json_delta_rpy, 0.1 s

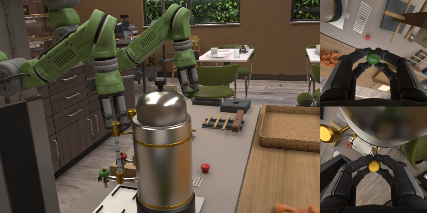R 535 44 1033, 3 4 -100, 88 -47 1, 2, tips 18 -9 146, 18 9 146, -18 11 148, -18 -15 148. L 501 409 1040, 9 11 -99, -77 64 0, 6, tips 19 10 145, 18 -12 145, -18 -11 146, -18 9 146. Base. Camera 1197 -459 1331, -67 68 -29, 73 69 -5

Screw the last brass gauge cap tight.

{"right": {"grip": 0.04, "thumb": {"thumb_x": -0.1, "thumb_y": -12.1, "thumb_z": 2.8}, "index": {"index_x": 0.0, "index_y": 11.1, "index_z": 3.3}, "middle": {"middle_x": 0.0, "middle_y": 7.1, "middle_z": 1.8}, "ring": {"ring_x": 0.0, "ring_y": -2.2, "ring_z": -0.3}}, "left": {"grip": 0.00, "middle": {"middle_x": 0.0, "middle_y": 0.0, "middle_z": -0.9}}}
